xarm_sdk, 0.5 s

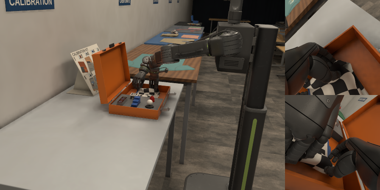R 579 -175 836, 5 24 -97, 22 95 24, 19, tips 12 23 105, 18 55 105, 3 55 105, -11 55 102, -23 56 91. L 472 -179 836, -4 24 -97, -12 96 24, 18, tips 13 -24 104, 18 -55 106, 3 -55 105, -11 -55 102, -23 -56 92. Base. Camera 172 1560 1402, 21 -92 -32, -97 -23 4
right.set_servo_cartesian([579.4, -175.3, 836.3, 166.0, -0.3, 167.1])
right.set_gripper_position(196)
right.move_thumb(12.4, 23.5, 104.7)
right.move_index(17.6, 54.7, 105.3)
right.move_middle(3.3, 54.7, 105.0)
right.move_ring(-10.8, 55.3, 102.3)
right.move_little(-23.3, 56.4, 91.4)
left.set_servo_cartesian([471.8, -178.9, 836.4, 165.8, -0.3, -172.9])
left.set_gripper_position(190)
left.move_thumb(13.0, -24.2, 104.4)
left.move_index(17.7, -54.9, 105.5)
left.move_middle(3.3, -54.8, 105.2)
left.move_ring(-10.6, -54.7, 102.1)
left.move_little(-23.1, -56.4, 91.6)
base.move(0.0, 0.0, 0.0)

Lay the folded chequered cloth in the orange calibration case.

right.set_servo_cartesian([579.4, -186.0, 884.5, 166.0, -0.3, 167.1])
right.set_gripper_position(273)
right.move_thumb(12.4, 20.4, 104.7)
right.move_index(17.6, 59.1, 105.3)
right.move_middle(3.3, 59.1, 105.0)
right.move_ring(-10.8, 59.5, 102.3)
right.move_little(-23.3, 59.8, 91.4)
left.set_servo_cartesian([471.4, -189.4, 888.1, 165.8, -0.3, -172.9])
left.set_gripper_position(277)
left.move_thumb(13.0, -20.1, 104.4)
left.move_index(17.6, -58.7, 105.3)
left.move_middle(3.3, -59.4, 105.1)
left.move_ring(-10.6, -59.0, 102.1)
left.move_little(-23.1, -60.7, 91.6)
base.move(0.0, -0.1, 0.0)
